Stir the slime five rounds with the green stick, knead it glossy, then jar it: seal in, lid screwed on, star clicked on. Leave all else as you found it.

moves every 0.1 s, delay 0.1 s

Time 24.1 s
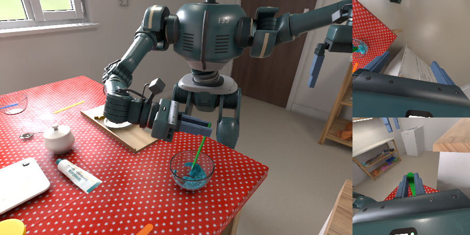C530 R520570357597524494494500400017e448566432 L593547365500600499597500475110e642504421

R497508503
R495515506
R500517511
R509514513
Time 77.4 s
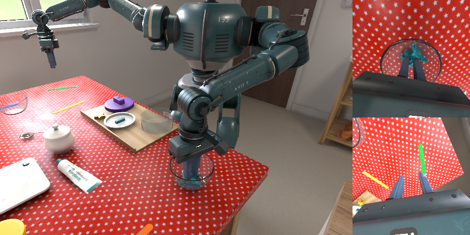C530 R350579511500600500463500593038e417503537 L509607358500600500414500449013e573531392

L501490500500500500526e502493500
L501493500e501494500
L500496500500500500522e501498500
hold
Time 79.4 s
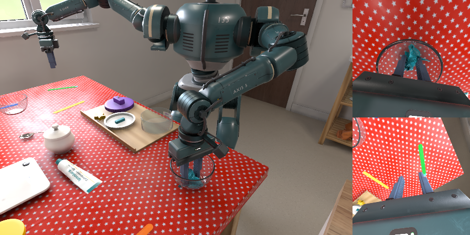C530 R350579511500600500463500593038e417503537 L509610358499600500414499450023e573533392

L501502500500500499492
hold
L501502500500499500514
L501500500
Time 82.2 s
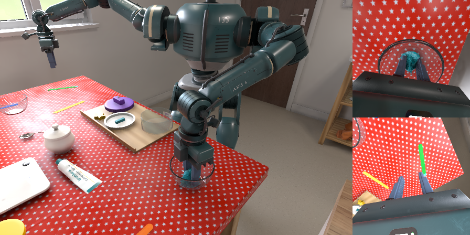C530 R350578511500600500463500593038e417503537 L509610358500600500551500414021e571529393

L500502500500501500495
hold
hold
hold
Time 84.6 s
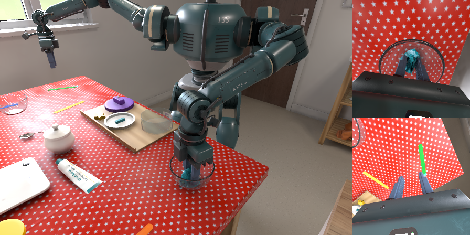C530 R350579511500600500463500593038e417503537 L509608358500600500546500411033e572529393

L500483500500537500500e505491500
L500487500500552500520e504493500
L500492500500559500500e502498499
L500498500501560499500e502505500
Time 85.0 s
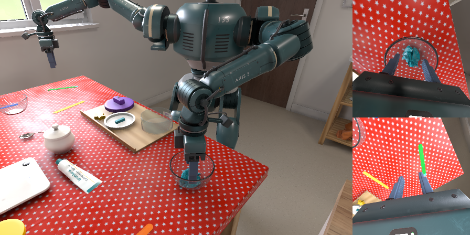C530 R350579511500600500463500593038e417503537 L509602358499600500481500402062e573526392

L500501500501560499500
L500503500500557500500e502507499
L500506499500542500500
L500511500500523500512
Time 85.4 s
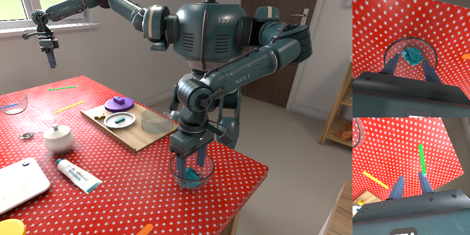C530 R350578511500600500463500593038e417503537 L509604358500600500418500442062e574529392

L500513501500509500500
L500510500500503500496
L500510500
L500511501500500500490
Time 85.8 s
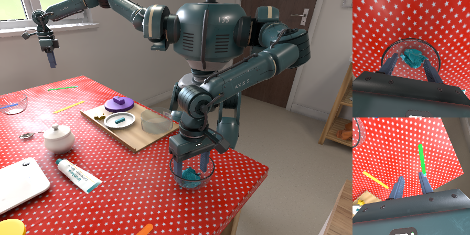C530 R350578511500600500463500593038e417503537 L509608358500600500413500450062e573532392

L500506500500499500487
L501505501500499499490
L500503500500500499490
L500503500500500500490
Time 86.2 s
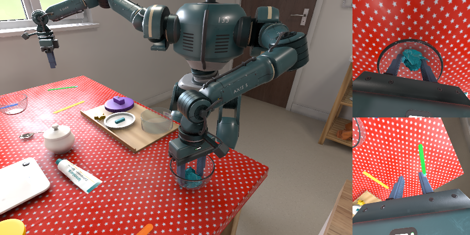C530 R350579511500600500463500593038e417503537 L509609358500600500414500449048e573533392

L500503500501500500490
L501502500501500500490
L501502500500500499490
L502502500500499499494
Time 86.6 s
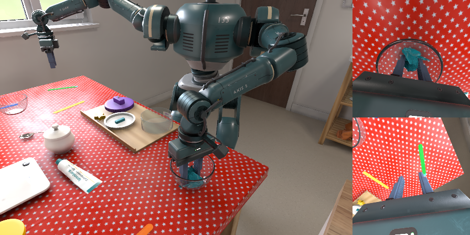C530 R350579511500600500463500593038e417503537 L509610358500600500413500450029e573533392

hold
L501501500500500500490
L501501500500500500490
L501502500500500500494
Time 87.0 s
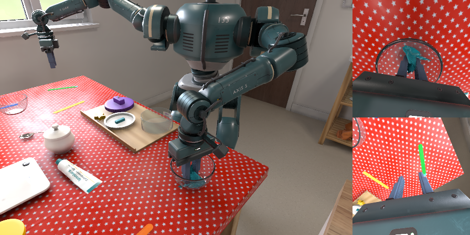C530 R350579511500600500463500593038e417503537 L509610358500600500413500450017e573533392

hold
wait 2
L501501500
L501498500
Re500499500 L501494500e499493500
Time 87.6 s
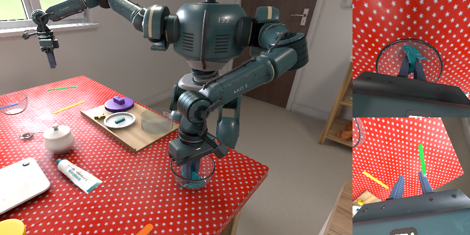C530 R350579511500600500463500593038e417503537 L509609358500600500413500450013e573533392

L501489500
L500484500
L500481500
L499477500
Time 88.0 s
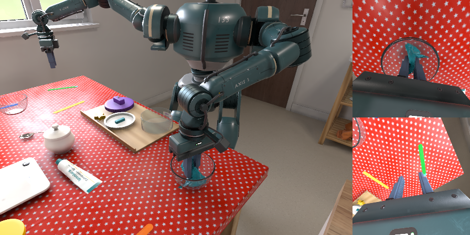C530 R350579511500600500463500593038e417502537 L509604358500600500413500450012e574529392

L500472500
L500468500
L500464499e502480502
L500462500501499500500e501478503
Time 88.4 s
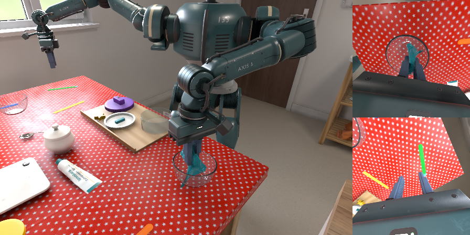C530 R350579511500600500463500593038e417503537 L509591358500600500413500450012e575523393

L500461500
L499462500
L500468500
L499476500
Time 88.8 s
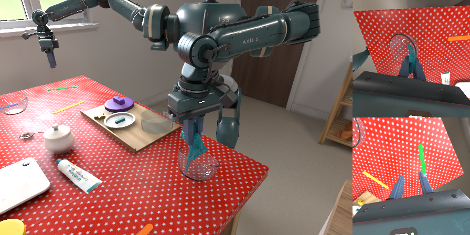C530 R350578511500600500463500593038e417502537 L509575358500600501414500449012e576515394

L500487500
L500495500
hold
hold
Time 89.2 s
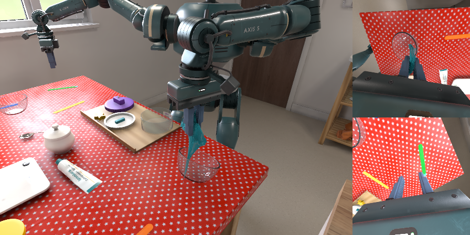C530 R350579511500600500463500593038e417502537 L509572358500600501414500449012e575514394

hold
hold
hold
hold
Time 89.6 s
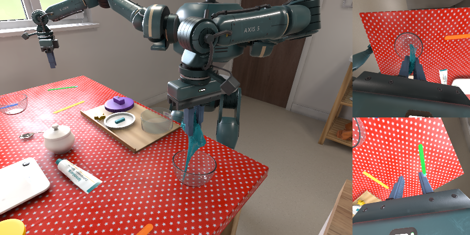C530 R350579511500600500463500593038e417502537 L509572358500600501414500449012e575514394

hold
hold
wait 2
L495500512500504500500
L489500525500509500500e500493502
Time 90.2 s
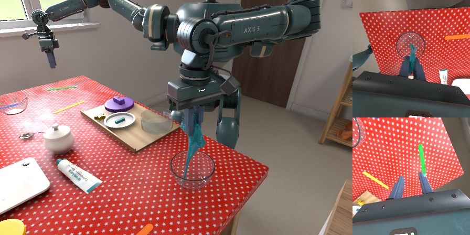C530 R350578511500600500463500593038e417502537 L509572359500600501413500451012e576514394

L483499537500513500500
L481499544500515500500
L479500548500516500500
L479500549500516500500e489493504
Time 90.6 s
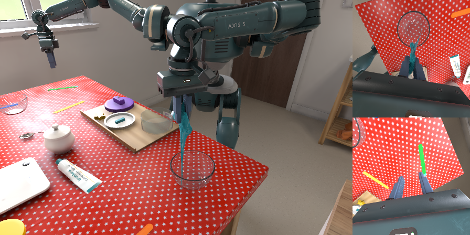C530 R350578511500600500463500593038e417503537 L501572377500600500405500470012e574511395

L479500549500516500500e485493505
L479500548500516500500e483494506
L479503548501516500500e481498506
L480506546501515500500e479500506
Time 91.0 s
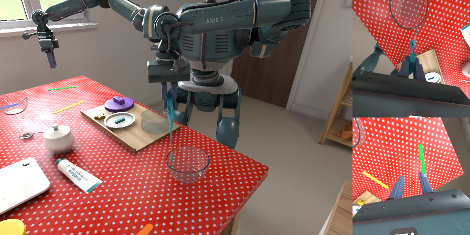C530 R350579511500600500463500593038e417503537 L492572397500600499400500493012e567509398

L481511544500515500500e478503506
L482516542500514500500e477507506
L483522539500513500500e476509507
L484526536500512500500e477511507
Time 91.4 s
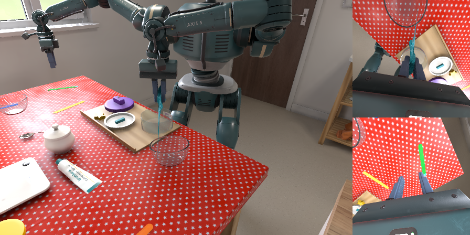C530 R350579511500600500463500593038e417503537 L485579415500600499401500514012e557511400

L487525530500510500500e479511507
L491520523501508500500
L495511512
L498504504
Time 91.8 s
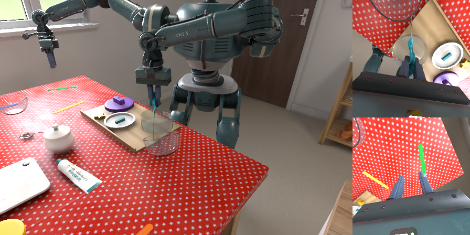C530 R350579511500600500463500593038e417503537 L481587425500600500403500525012e550515403

hold
L500500500
hold
hold
L500500500500501500500
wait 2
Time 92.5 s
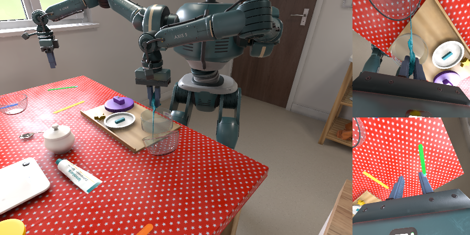C530 R350579511500600500463500593038e417503537 L480587425500600500403500525012e550515403

L500498497
L501497493
L502495489
L502494487
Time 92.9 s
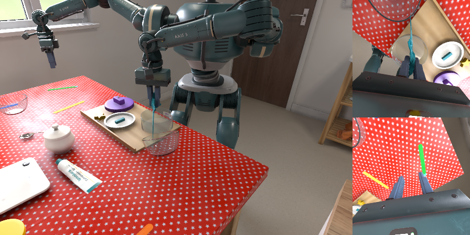C530 R350579511500600500463500593038e417503537 L481586423500600500403500526012e552515402

L502494485
L502494484
L502494484
L501494485
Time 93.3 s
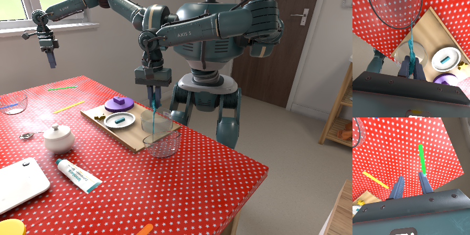C530 R350579511500600500463500593038e417503537 L482584417500600500403500526012e554515401

L502494485
L502494485
L502494483e505495499
L502494482
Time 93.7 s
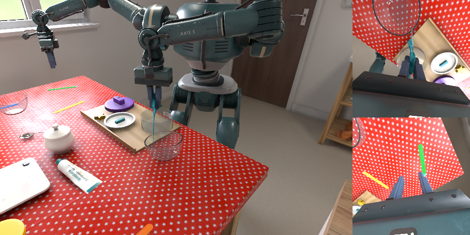C530 R350578511500600500463500593038e417502537 L482581410500600500403500526012e556514400

L503494480
L503496483
hold
hold
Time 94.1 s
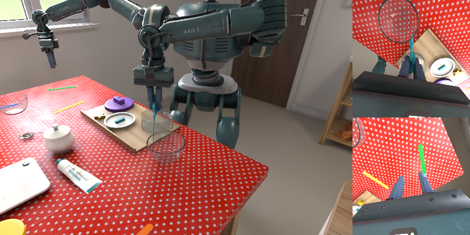C530 R350578511500600500463500593038e417502537 L484579403500600500403500525012e558514399

hold
L500499498
L500498494500499500500
L502497485
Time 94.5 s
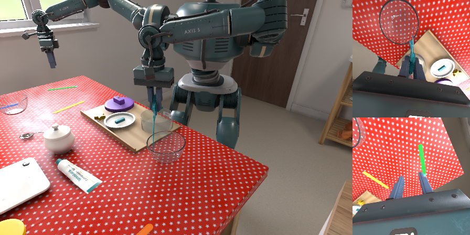C530 R350579511500600500463500593038e417502537 L484579402500600500403500525012e558514399

L504496477
L505496473
L504496472
L504496472
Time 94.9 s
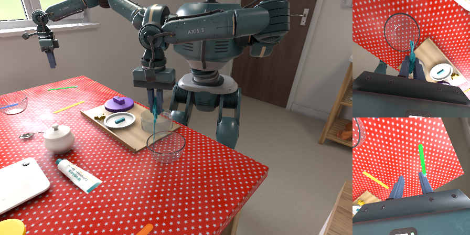C530 R350578511500600500463500593038e417502537 L485578393500600500403500525012e560515398

L504496472e501500500
L505496472e500499500
L504495473
L503496478
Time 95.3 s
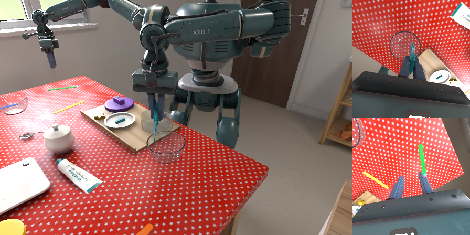C530 R350578511500600500463500593038e417502537 L487576381500600500403500525012e560516398

L502498485
L501499492
L501499497499500500500
hold
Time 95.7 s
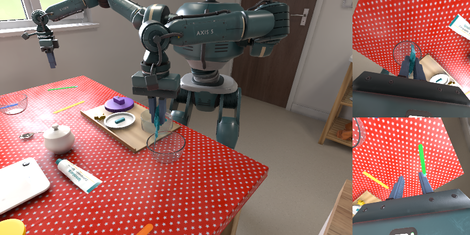C530 R350579511500600500463500593038e417502537 L488575376500600500403500525012e559517398

hold
L495500499498502500500
L490500498496503501500
L484501498493505502500
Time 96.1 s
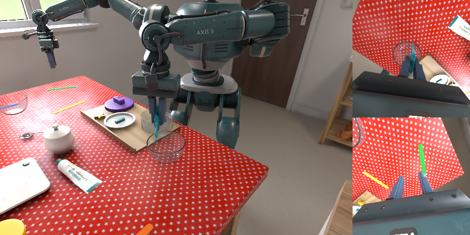C530 R350578511500600500463500593038e417502537 L486575375500600498404501526012e558517399

L480501497490507503500
L477501497490508504500
L477500496490508504500
L478501496490508504500e491498506
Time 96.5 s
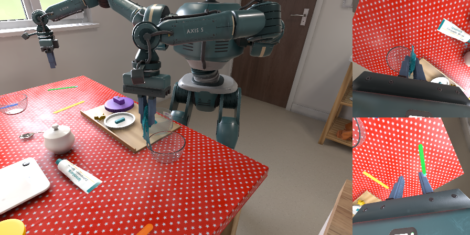C530 R350579511500600500463500593038e417502537 L478576374495599486407500536012e553517401

L478502497489508505500e492497505
L479503497489509506500e495498503
L479504497490509506500
L480505497490510506500
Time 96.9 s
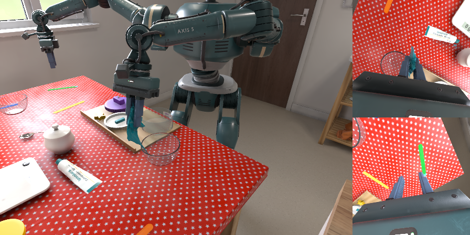C530 R350579511500600500463500593038e417503537 L469577373485595472412500547012e550516402

L480506497489510506500
L480507496489510507500
L480508496490510508500
L481509497491510508500
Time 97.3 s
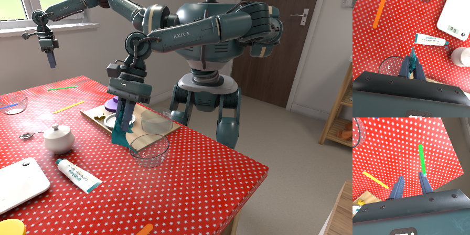C530 R350578511500600500463500593038e417503537 L460579371472587461419500559012e549518402

L481510497491510508500
L481510497491510508500
L481511498492510508500
L485509499493508507500e498506500
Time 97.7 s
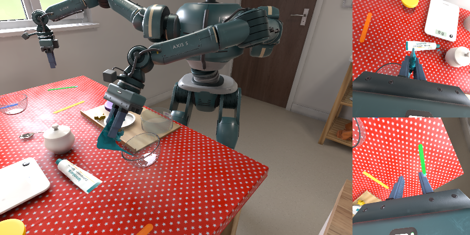C530 R350579511500600500463500593038e417503537 L452583370456578455428500570012e549522402

L489507500495506505500e498503501
L494503500497504503500
hold
hold
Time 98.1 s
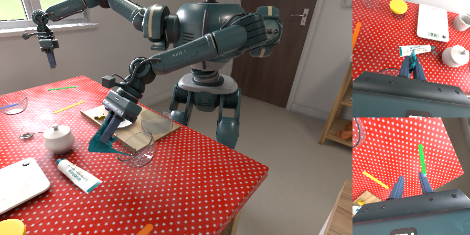C530 R350579511500600500463500593038e417503537 L448586370448572454434500575012e548523402

hold
L503497501501499500500
L507493501502499499500
L511489502502499498500
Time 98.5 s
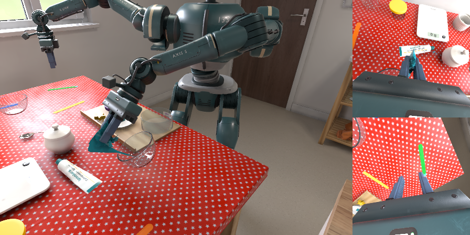C530 R350579511500600500463500593038e417503537 L449585370448572454434500575012e550522402

L514488503503498497500
L516487503503498497500
L517488503503498497500
L518489503503499497500
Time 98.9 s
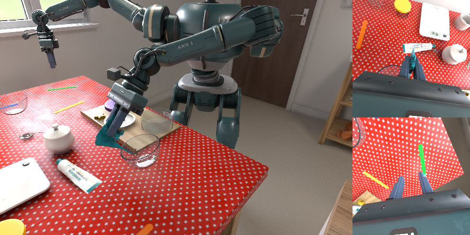C530 R350579511500600500463500593038e417503537 L455580371452576456432500573012e555517400

L518491504503499497500
L519493503503498497500
L519496503503498497500
L521498503503498496500
